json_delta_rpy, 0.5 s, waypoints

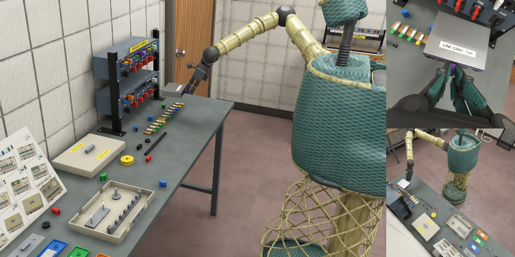R 787 -248 1044, 45 6 -89, 13 -99 0, 11. Base. Camera 83 1638 1851, 30 -83 -46, -93 -36 4

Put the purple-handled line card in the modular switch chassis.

{"arm": {"position": {"x": 96.5, "y": 94.3, "z": 15.9}, "rotation": {"roll": -0.2, "pitch": -0.4, "yaw": -6.5}, "grip": 0.00}}
